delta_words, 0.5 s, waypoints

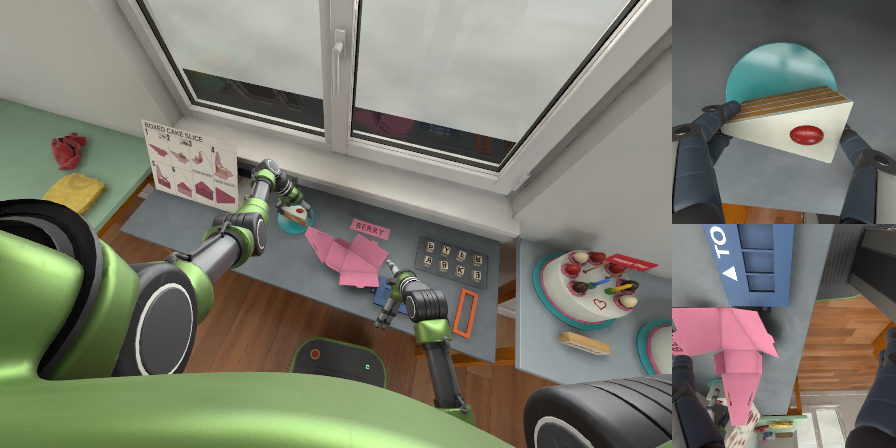R 149 833 219, -33 94 7, -21 0 -98, 126, tips 0 -102 127, 12 102 129, -12 102 129. L -166 906 566, 0 100 0, 98 0 -22, 99, tips 0 62 146, 12 -54 147, -12 -53 147. Base. Camera 960, 0 87 49, 100 0 0

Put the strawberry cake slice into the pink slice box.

R right 0t500500500i500500500m500500500 L right 7 up 33 near 5 cw 2 close 17t500491502i500509501m500508500 B500500500
